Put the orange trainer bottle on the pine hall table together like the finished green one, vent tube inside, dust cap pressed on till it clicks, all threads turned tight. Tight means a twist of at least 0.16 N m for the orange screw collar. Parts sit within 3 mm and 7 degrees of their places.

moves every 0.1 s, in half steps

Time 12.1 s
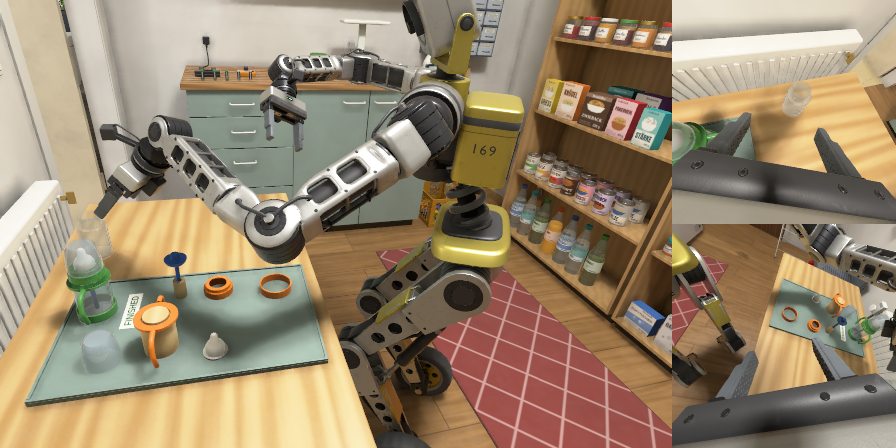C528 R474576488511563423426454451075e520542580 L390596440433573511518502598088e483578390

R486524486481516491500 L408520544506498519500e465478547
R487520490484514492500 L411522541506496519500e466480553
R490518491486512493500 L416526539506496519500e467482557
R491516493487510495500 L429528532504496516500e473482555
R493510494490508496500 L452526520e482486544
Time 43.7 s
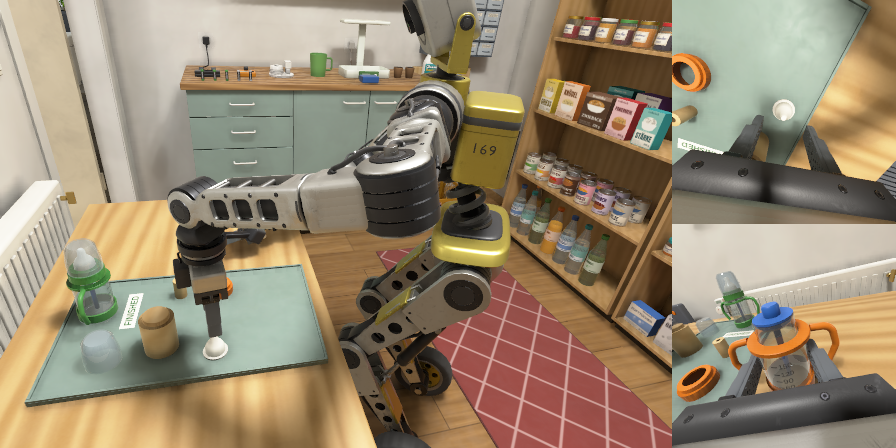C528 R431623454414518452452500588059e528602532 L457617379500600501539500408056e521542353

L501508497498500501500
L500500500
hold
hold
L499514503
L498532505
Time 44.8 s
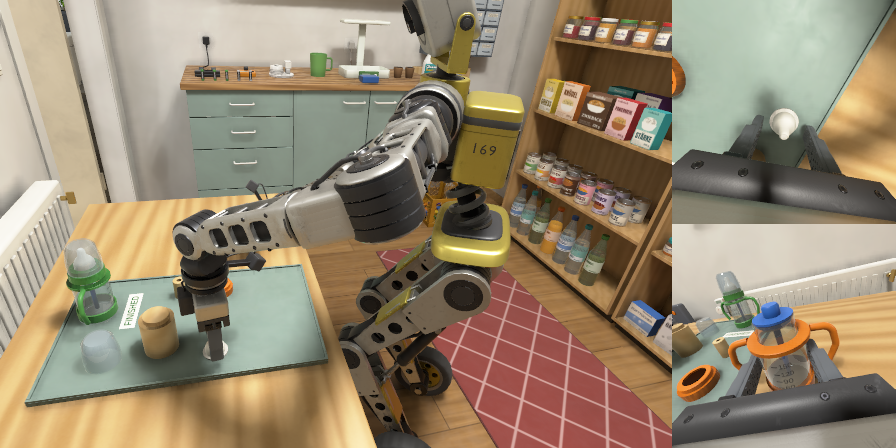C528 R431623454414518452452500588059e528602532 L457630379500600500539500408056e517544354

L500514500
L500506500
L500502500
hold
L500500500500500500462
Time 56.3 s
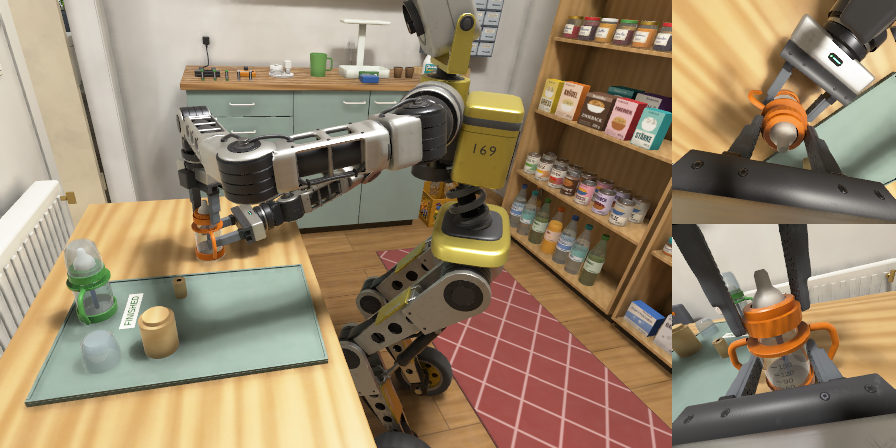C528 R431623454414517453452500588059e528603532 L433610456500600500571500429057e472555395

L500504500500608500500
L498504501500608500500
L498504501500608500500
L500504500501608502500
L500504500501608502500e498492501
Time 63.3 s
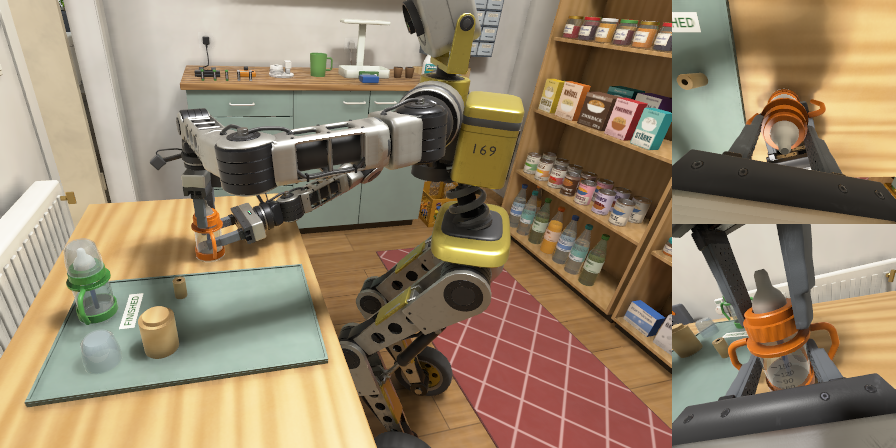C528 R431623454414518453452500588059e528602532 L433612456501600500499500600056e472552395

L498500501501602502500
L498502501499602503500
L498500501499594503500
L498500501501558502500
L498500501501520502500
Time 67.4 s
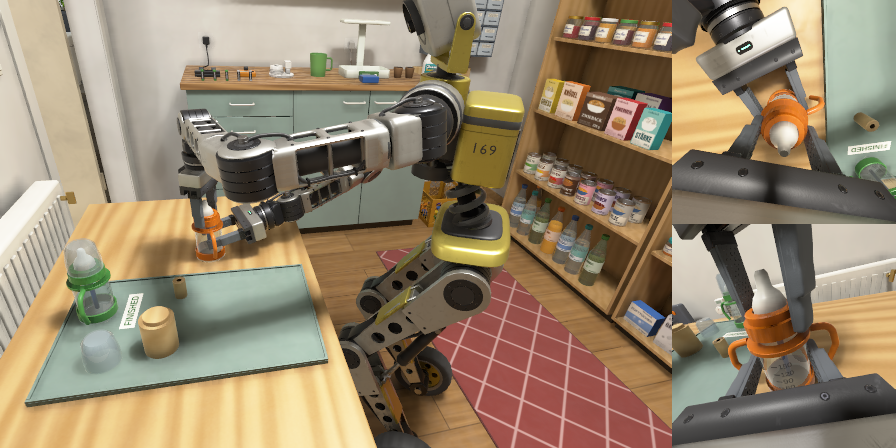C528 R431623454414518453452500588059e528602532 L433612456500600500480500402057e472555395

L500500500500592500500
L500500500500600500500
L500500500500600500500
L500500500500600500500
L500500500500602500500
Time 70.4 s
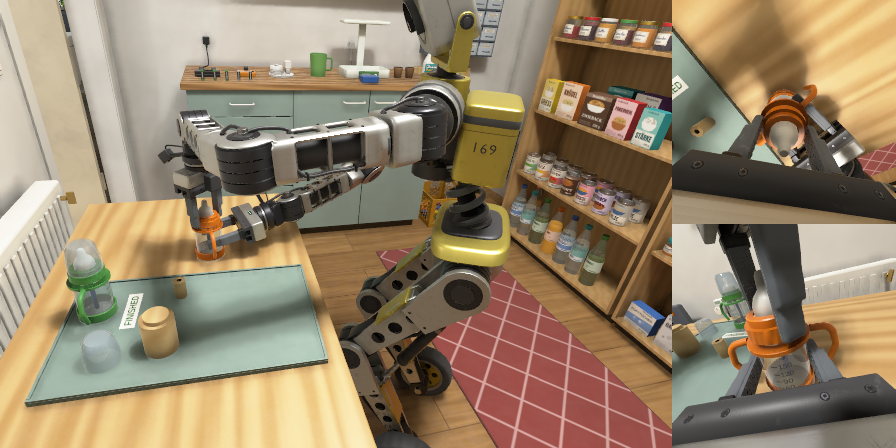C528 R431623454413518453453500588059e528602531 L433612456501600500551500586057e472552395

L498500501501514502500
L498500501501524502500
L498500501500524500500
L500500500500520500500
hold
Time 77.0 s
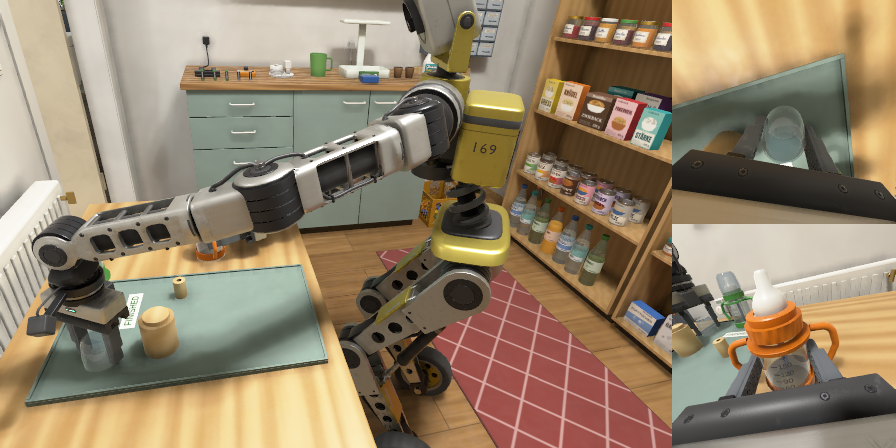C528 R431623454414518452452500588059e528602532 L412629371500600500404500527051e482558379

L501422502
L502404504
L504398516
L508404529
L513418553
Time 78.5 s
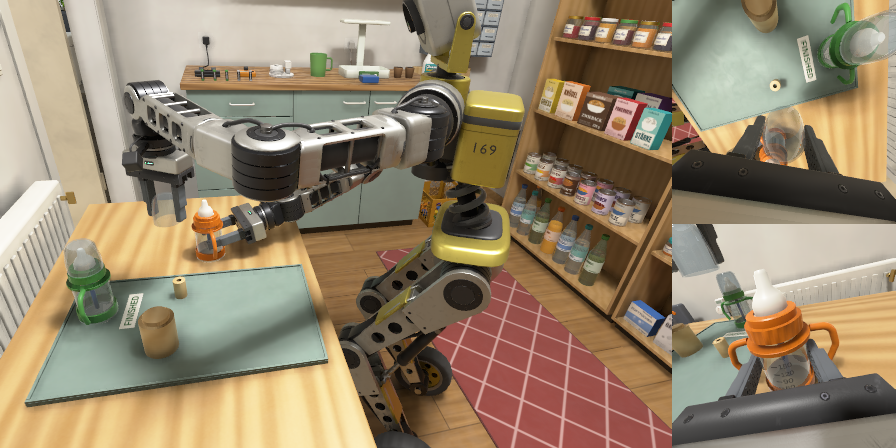C528 R431623454414518452452500588059e528602532 L426593427500600500404500527051e481545380

L525498602499502498500e471492546
L525500602e468496554
L523506597e470500553
L518524575
L512542551
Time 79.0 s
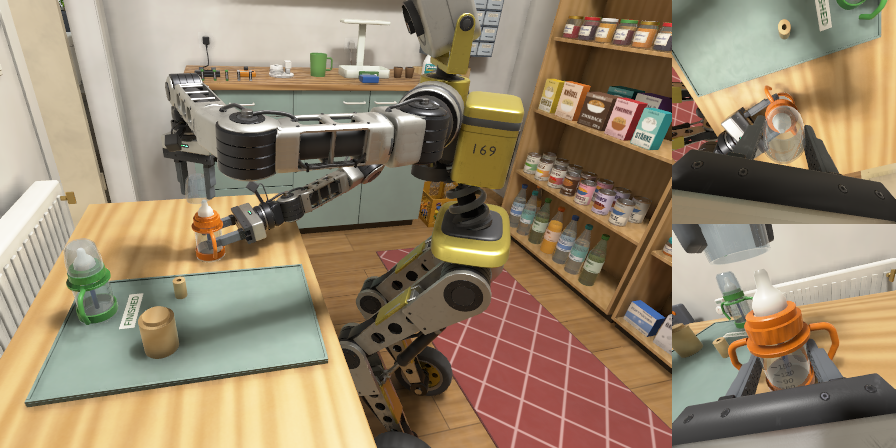C528 R431623454414518452452500588059e528603532 L432595452500600499404501528051e472545393

L505550524
L500542506
L500524500
L500508500
hold
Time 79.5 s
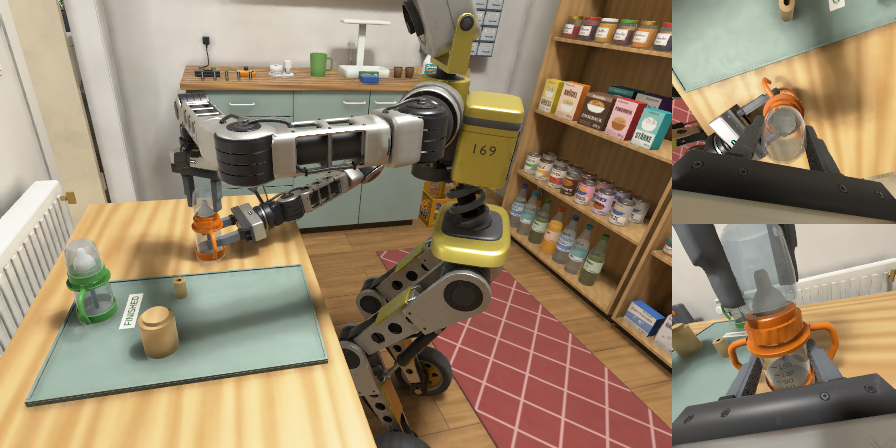C528 R431623454414518452452500588059e528603532 L433604456500600500404500528055e472549395

hold
hold
L502504499
L502510499
L502512499
L500510500
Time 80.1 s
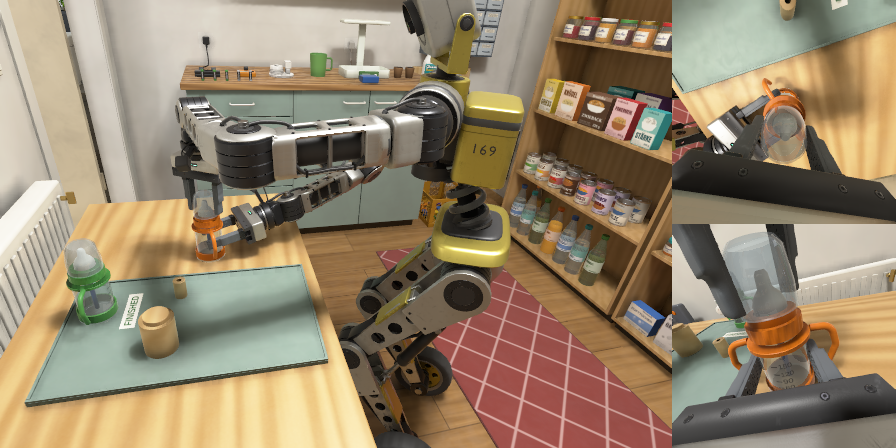C528 R431623454414518452452500588059e528603532 L433606456500600500404501528056e472549395

L500510500
L500512500
L500512500
L500512500
L500516500
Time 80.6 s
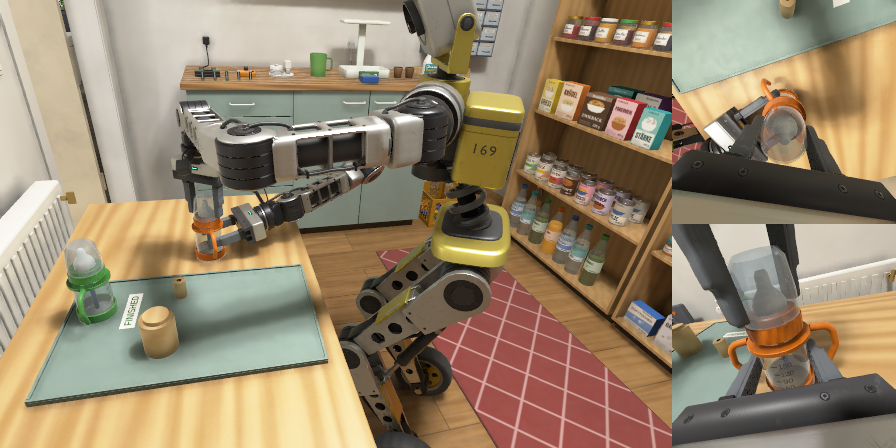C528 R431623454414517452452500588059e528603532 L433608456500600500404500528056e472550395

L500520500500500500500
hold
R500502500 L500500500
hold
L500502500
hold
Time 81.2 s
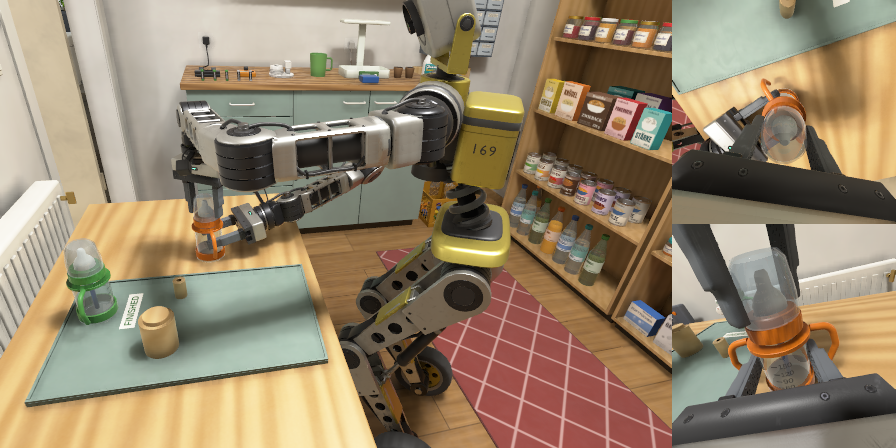C528 R431623454414517452452500587059e528603532 L433608456500600500404500528056e472550395

hold
hold
L500496500
L500492500
R498502501
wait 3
L500500500
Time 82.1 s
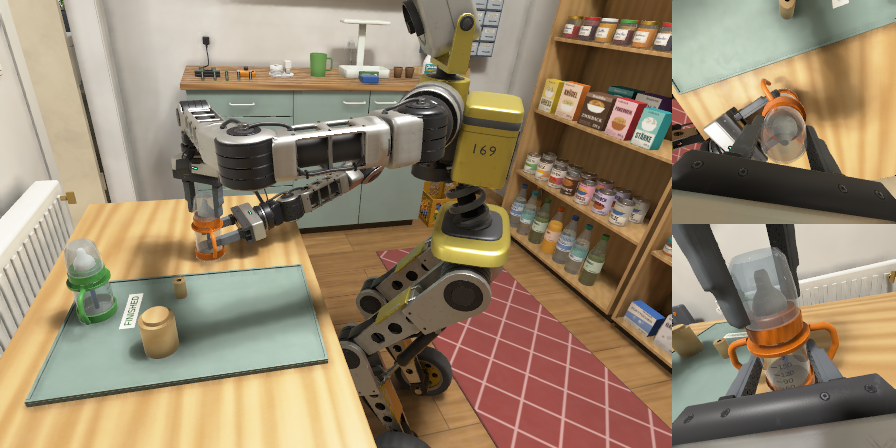C528 R431623454414517452452500587059e528603532 L433607455500600500404500528056e472550395

R501504502500500500516 L500504500500500500524
hold
L502502499
R498500501
R501500502 L500500500
R514496507 L500484500
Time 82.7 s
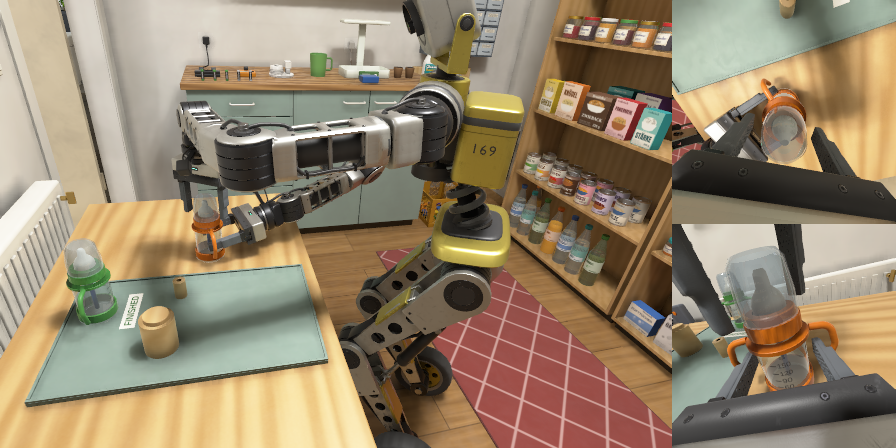C528 R431624454414517452452500587075e528603532 L433608456500600500404500528080e472550395

R531494518 L500464500
R550490527 L500442500
R561488533 L500428500
R562488535 L500426500
R556488531 L500434500
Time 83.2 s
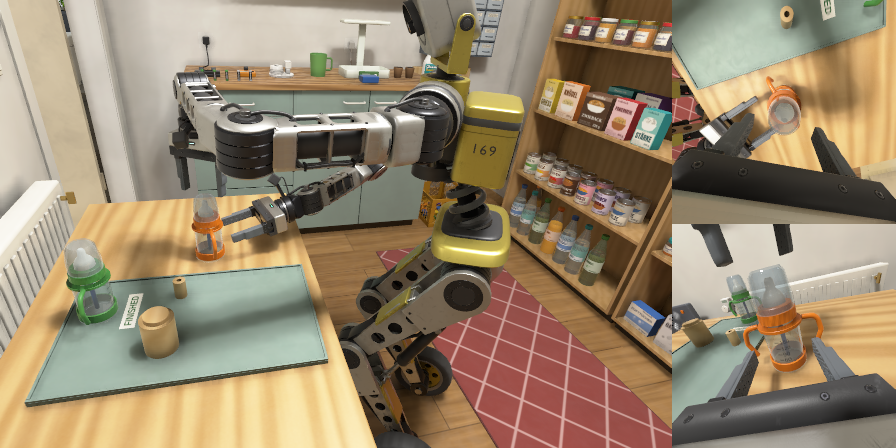C528 R445621462414517452452500587075e535605546 L433592456500600500404500528080e472544395

R542492524 L500452500
R528494515500500500500 L500468500
R514498507 L500484500
R505500502 L500494500
hold
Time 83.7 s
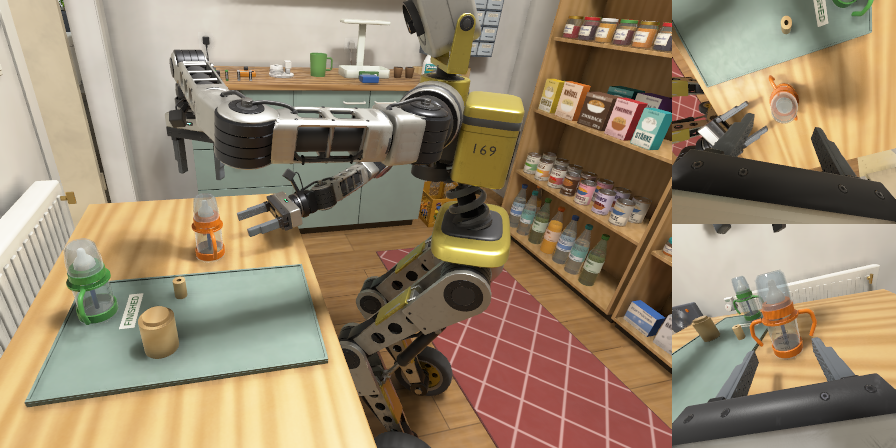C528 R451619466414517452452500588075e539606552 L433584455500600500404500528080e471541395

hold
hold
hold
hold
hold
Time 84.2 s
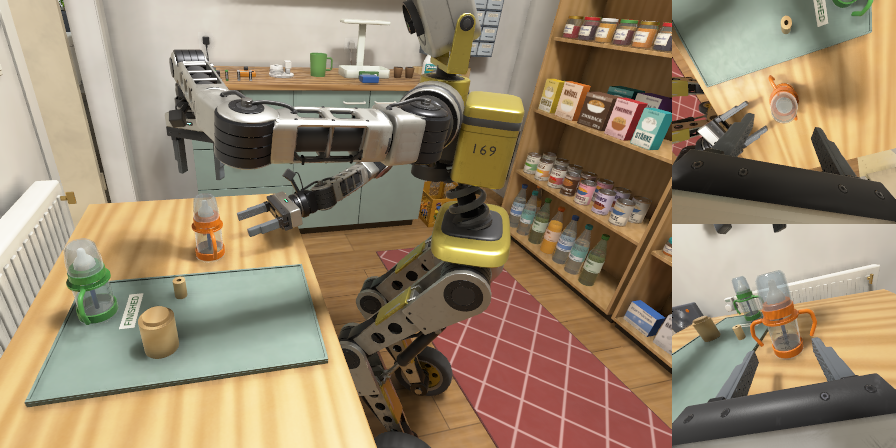C528 R452619466414517452452500588075e539606552 L433584455500600500404500528080e471541396

hold
hold
hold
hold
hold
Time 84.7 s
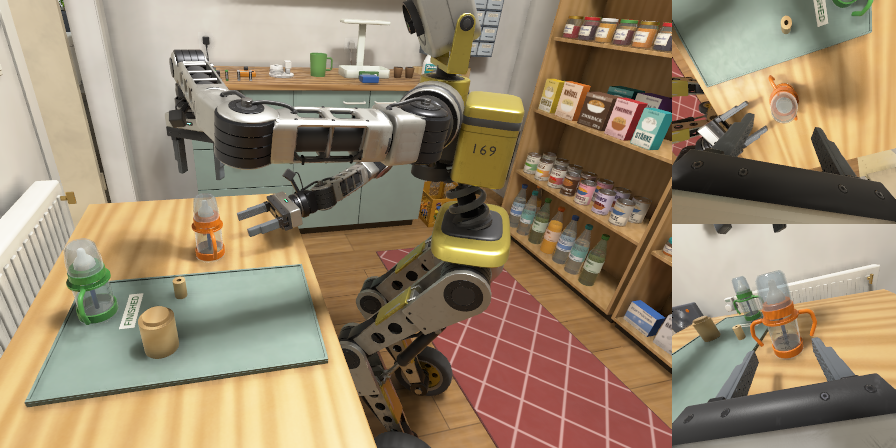C528 R452619466414517452452500588075e539606552 L433584456500600500404500528080e471541396

done
